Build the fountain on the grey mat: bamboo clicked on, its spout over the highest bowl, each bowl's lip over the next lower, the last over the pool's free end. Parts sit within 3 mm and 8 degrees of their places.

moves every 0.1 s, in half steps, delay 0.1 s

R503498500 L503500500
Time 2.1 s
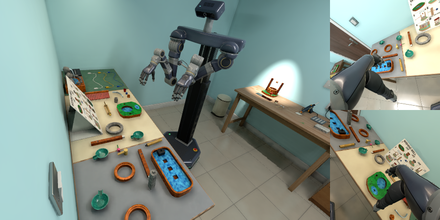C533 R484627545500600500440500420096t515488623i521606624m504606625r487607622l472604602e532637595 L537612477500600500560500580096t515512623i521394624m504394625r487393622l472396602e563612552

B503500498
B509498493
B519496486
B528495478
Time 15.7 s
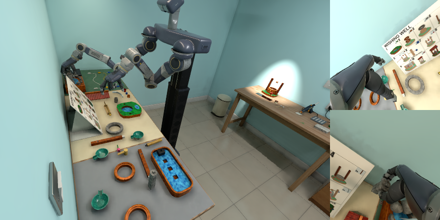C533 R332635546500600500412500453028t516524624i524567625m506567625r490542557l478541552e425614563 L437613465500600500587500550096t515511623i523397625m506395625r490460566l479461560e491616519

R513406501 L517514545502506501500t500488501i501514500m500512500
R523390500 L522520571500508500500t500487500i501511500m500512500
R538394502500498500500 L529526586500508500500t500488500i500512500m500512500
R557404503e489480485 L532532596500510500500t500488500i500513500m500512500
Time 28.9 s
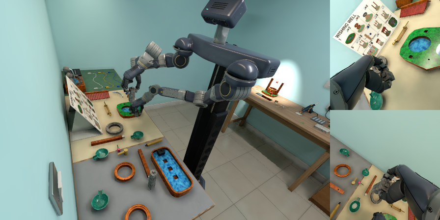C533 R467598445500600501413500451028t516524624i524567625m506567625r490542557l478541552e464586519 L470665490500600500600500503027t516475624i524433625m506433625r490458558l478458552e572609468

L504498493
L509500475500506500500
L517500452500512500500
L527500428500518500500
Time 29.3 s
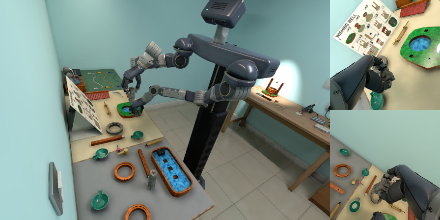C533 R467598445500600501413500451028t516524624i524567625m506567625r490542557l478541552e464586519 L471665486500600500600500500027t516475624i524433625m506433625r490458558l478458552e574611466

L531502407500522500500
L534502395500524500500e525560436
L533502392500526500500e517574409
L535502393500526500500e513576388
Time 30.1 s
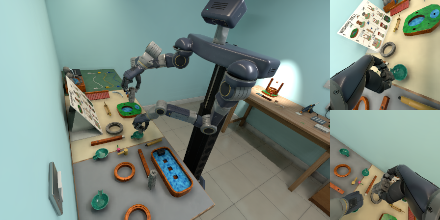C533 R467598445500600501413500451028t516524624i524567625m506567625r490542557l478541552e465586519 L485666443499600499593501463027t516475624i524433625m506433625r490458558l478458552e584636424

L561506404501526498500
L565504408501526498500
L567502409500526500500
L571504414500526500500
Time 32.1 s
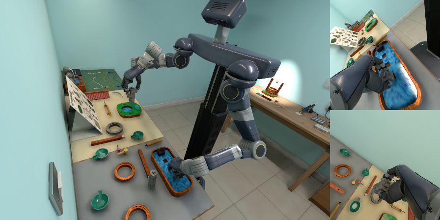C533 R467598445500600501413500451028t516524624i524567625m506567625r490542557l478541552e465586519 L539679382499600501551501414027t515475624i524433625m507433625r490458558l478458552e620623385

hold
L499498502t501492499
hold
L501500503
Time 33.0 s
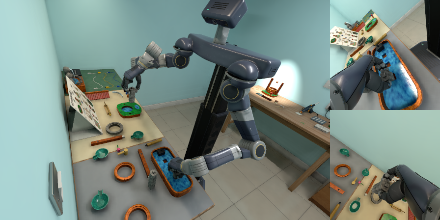C533 R467598445500600501413500451028t516524624i524567625m506567625r490542557l478541552e465586519 L539679382499600500551501414027t515476624i524433625m507433625r490458558l478458552e620623385

L502502505499498497500
L503502504499498497500
L503502504
L501504503
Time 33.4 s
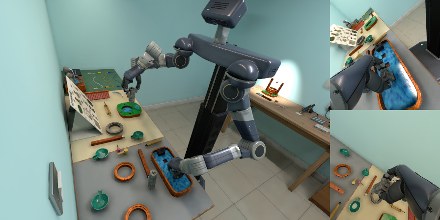C533 R467598445500600501413500451028t516524624i524567625m506567625r490542557l478541552e465586519 L539680383502600499552499415027t516476624i525433625m506433625r490458558l478458552e620623385

L502506501
L502510501
L502512501
L502512501
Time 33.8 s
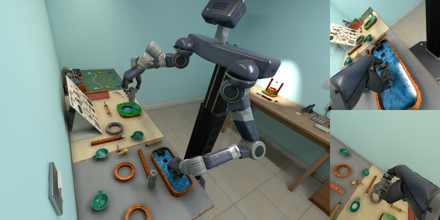C533 R467598445500600501413500451028t516524624i524567625m506567625r490542557l478541552e465586519 L539682383502600500552499415027t516475624i525433625m506433625r490458558l478458552e619623385

L502510501
L502506501
hold
hold
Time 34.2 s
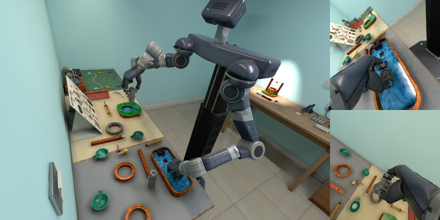C533 R467598445500600501413500451028t516524624i524567625m506567625r490542557l478541552e465586519 L539684383502600500552499415027t516475624i525433625m506433625r490458558l478458552e619624385

Lt500494499i499503499m500503499
Lt500498500i500501500m500501500
Lt500501500i500499500m500499500
Lt500502500i500498500m500498500
Lt500503500i500497500m500497500
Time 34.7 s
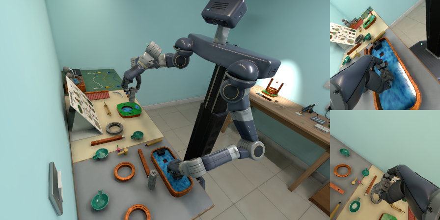C533 R467598445500600501413500451028t516524624i524567625m506567625r490542557l478541552e465586519 L539684383502600500552499415030t516477624i524432625m506432625r490458558l478458552e619624385

Lt500504500i500496500m500496500
Li500494500m500494500r500500502l500500502
Ll501502505
Lr500502506
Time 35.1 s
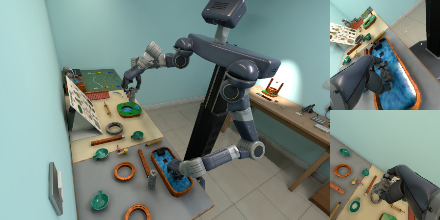C533 R467598445500600501413500451028t516524624i524567625m506567625r490542557l478541552e465586519 L539684383502600499552499415040t515481624i524426625m506426625r490458559l478459555e619624385

Li499500500l500500503
Lr500501505l500500502
Lr500500502
Lr500500501
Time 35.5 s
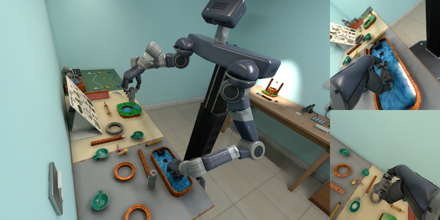C533 R467598445500600501413500451028t516524624i524567625m506567625r490542557l478541552e465586519 L539684383502600499552499415041t516481624i523426625m506425625r490460565l479461559e619624385

Ll500501501
hold
L502496501
L502476501
L502452501
L501426503500498500500
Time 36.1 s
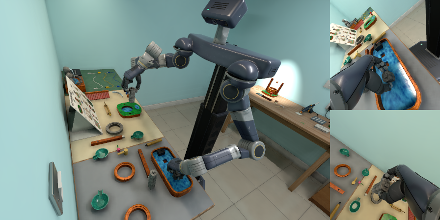C533 R467598445500600501413500451028t516524624i524567625m506567625r490542557l478541552e465586519 L539678383502600499552499415041t516481624i523426625m506425625r490460566l478461559e620623385

L501414503
L500442500500498500500e488512509
L500480500e473532540
Le463538557
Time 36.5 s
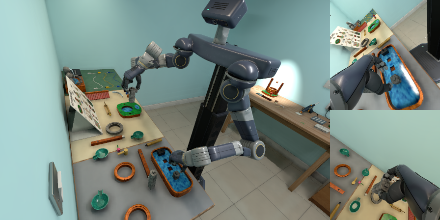C533 R467598445500600501413500451028t516524624i524567625m506567625r490542557l478541552e464586519 L539666383502600500553499415041t516481624i523426625m506425625r490460566l478461559e618625388

Le460534560
Le457530556
Le454528554
Le451524550
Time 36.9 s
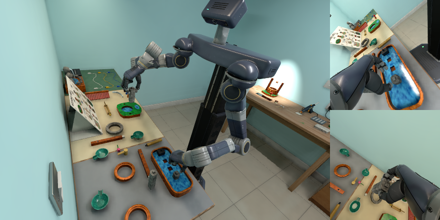C533 R467598445500600501413500451028t516524624i524567625m506567625r490542557l478541552e465586519 L539667383502600500553499415041t516481624i523426625m506425625r490460566l478461559e609632401

L502482501499496497500t499507500i500493500m500493500
L497440501499488497500t499515500i500485500m500485500e479506497
L491414500500480500500t500519500i500481500m500481500e497498469
L487422499499472502500e513490461
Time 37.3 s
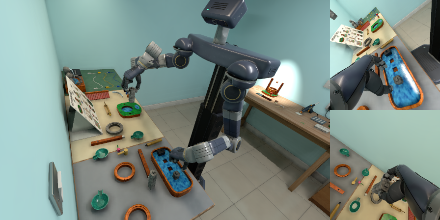C533 R467598445500600501413500451028t516524624i524567625m506567625r490542557l478541552e465586519 L537656383502600500560498420069t515495625i523411626m506411626r490460566l478461559e604634401

L485446498499464502500e521488466
L483472497500462500500e529488477
L482488499502462501500e525490491
L480496498499462502500e514496512
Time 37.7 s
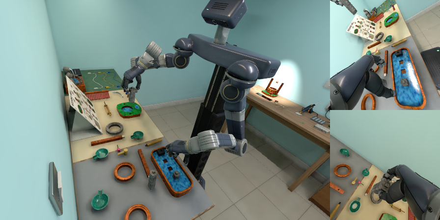C533 R467598445500600501413500451028t516524624i524567625m506567625r490542557l478541552e464586519 L533648382502600500580498440082t515502624i523405625m506405625r490460566l478461559e610631397

L479498497499462502500
L475498495499462502500
L471498491499462502500
L464500487500462500500
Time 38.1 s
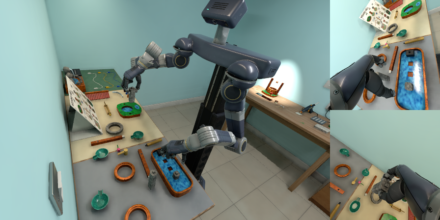C533 R467598445500600501413500451028t516524624i524567625m506567625r490542557l478541552e465586519 L528648381502600500594498465082t515502624i523405625m506405625r490460566l478461559e609632402

L457500483500462500500
L448500478499464502500e427520540
L446498477498466503500e394520571
L452500480499470502500e371508595
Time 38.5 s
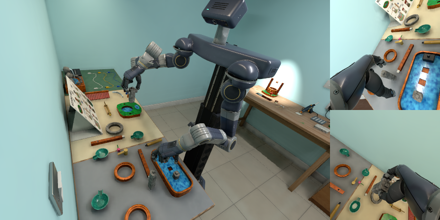C533 R467598445499600501413500451028t516524624i524567625m506567625r490542557l478541552e464586519 L517648376501600501600499492082t515502624i523405625m506405625r490460566l478461559e593637411

L458498481498474499500e381494582
L454500483498476499500e402484555
L439498470498470499500e409480536
L423500461500466500500
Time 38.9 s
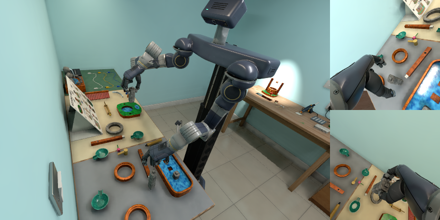C533 R467598445500600501413500451028t516524624i524567625m506567625r490542557l478541552e464586519 L505648371502600501599498513082t515502624i523405625m506405625r490460566l478461559e569634425

L411500455499464502500
L405500453497464501500
L403498452497464501500
L405498453496464503500
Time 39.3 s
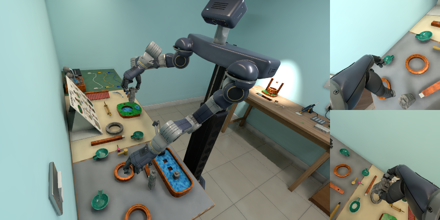C533 R467598445500600501413500451028t516524624i524567625m506567625r490542557l478541552e465586519 L484648361502600502592498539082t515502624i523405625m506405625r490460566l478461559e548625426

L405500453496464503500e422450493
L405504453499464502500e425446486
L405516456499466502500e437450474
L413534458496470503500e451458465
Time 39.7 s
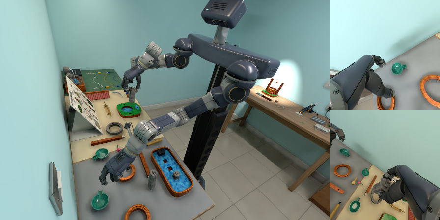C533 R467598445500600501413500451028t516524624i524567625m506567625r490542557l478541552e464586519 L463650350501600501578498562082t515502624i523405625m506405625r490460566l478461559e532614423

L430560465496474503500
L451582477499480502500
L474588490501490503500
L492580498
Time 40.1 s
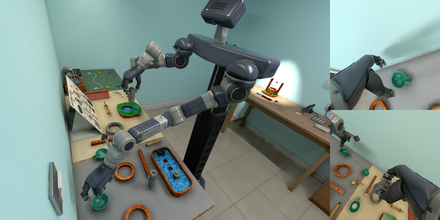C533 R467598445500600501413500451028t516524624i524567625m506567625r490542557l478541552e464586519 L451665344501600501569499573082t515502624i523405625m506405625r490460566l478461559e528610414

L502564501499498502500
L504542505
L505520503
hold
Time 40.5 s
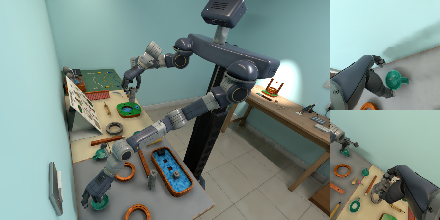C533 R467598445500600501413500451028t516524624i524567625m506567625r490542557l478541552e464586519 L451675344500600500568500573082t515502624i523405625m506405625r490460566l478461559e529612412

hold
hold
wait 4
L505516498
L508534498
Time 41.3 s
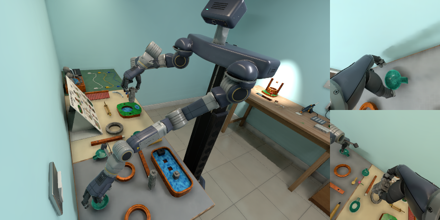C533 R467598445500600501413500451028t516524624i524567625m506567625r490542557l478541552e464586519 L451676344500600500568500573082t515502624i523405625m506405625r490460566l478461559e530613412

L508542498
L505540498
L504536500
L503528499
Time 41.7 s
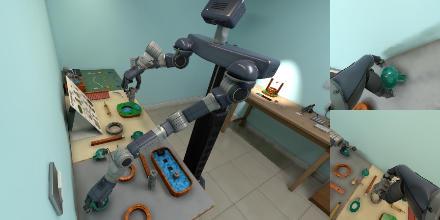C533 R467598445500600501413500451028t516524624i524567625m506567625r490542557l478541552e464586519 L452685344500600500568499573082t515502624i523405625m506405625r490460566l478461559e531614408

L502514501
hold
L503498502
Lt500496500i500504500m500504500
Lt500495500i500505500m500505500
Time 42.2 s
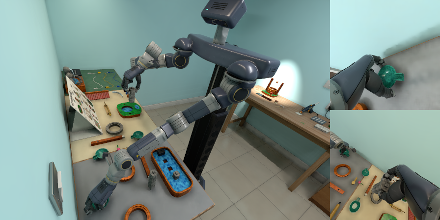C533 R467598445500600501413500451028t516524624i524567625m506567625r490542557l478541552e464586519 L452687344500600500568500573080t515501624i523406625m506405625r490460566l478461559e531614407

Lt500495500i500505500m500505500
Lt500496500i500505500m500505500
Lt500496500i500505500m500505500
Lt500496500i500505500m500505500
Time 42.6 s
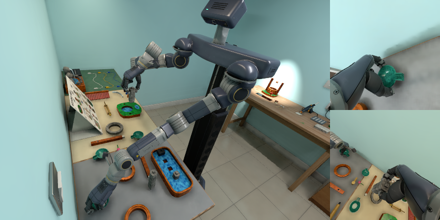C533 R467598445500600501413500451028t516524624i524567625m506567625r490542557l478541552e464586519 L452687344500600500568500573067t515495624i523413625m506412625r490460566l478461559e531614407

Lt500496500i500505500m501505500
Lt500496500i500505500m501505500
Lt500501500i500499500m500505500
Lt500497500i500501500m500501500
Lt500491500i500503500m500502499r500499498l501499498
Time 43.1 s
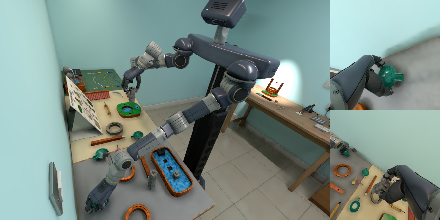C533 R467598445500600501413500451028t516524624i524567625m506567625r490542557l478541552e464586519 L452687344500600500568500573062t515494624i524416625m506417626r490460566l478461559e531614407

Lr500500497
Li500504500m500504500l501500497
Li500505500m500504500r500500497l500500498
Lr500500497l500500498
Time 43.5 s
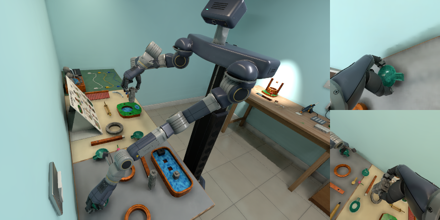C533 R467598445500600501413500451028t516524624i524567625m506567625r490542557l478541552e464586519 L452687344500600500568500573060t515492624i524416625m506417626r491460562l479461556e531614407

Lr500500497l500500498
hold
L503494499i499504500r499499498l500499498
L503474499
L503450502e492492523
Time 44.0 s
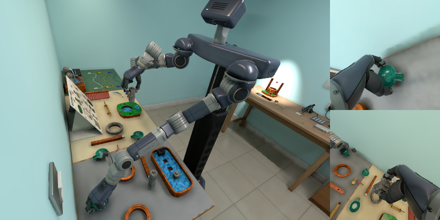C533 R467598445500600501413500451028t516524624i524567625m506567625r490542557l478541552e464586519 L452686344500600500568500573060t515492624i524416626m506417626r490460559l479460554e531614408

L503424502t501493500r500499499l500499499
L503404502500502500500
Ri500497499m500498500 L508394502500506500500
L511392504500512500500
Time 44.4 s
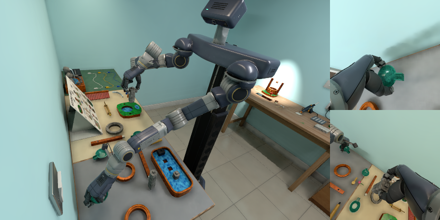C533 R467598445500600501413500451028t516524624i524567625m506567625r490542557l478541552e464586519 L452669344500600500569500572060t516492624i524416626m506417626r490459558l478459553e529612415

L518396505500522500500e487482515
L522408506500530500500e486482508
L526432507501534498500
L529458509501538498500
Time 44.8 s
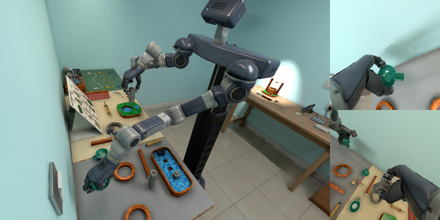C533 R467598445500600501413500451028t516524624i524567625m506567626r490542557l478541552e465586519 L455648346499600500581501559060t516492624i524416626m506417626r490459558l478458552e527609418

L530480508500538500500
L528492507502538501500
L527496508503538499500
L529498509500538500500
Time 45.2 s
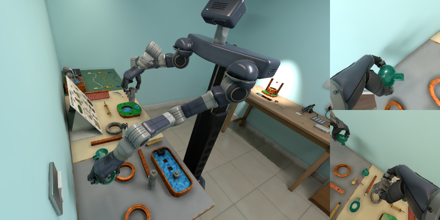C533 R467598445500600501413500451028t516524624i524567625m506567626r490542557l478541552e465586519 L461644348500600500594500534060t516492624i524416626m506417626r490459558l478458552e529611415

L529500509500538500500
L529500509503538499500
L528498511502538501500e497498480
L529498509500538500500e496498482
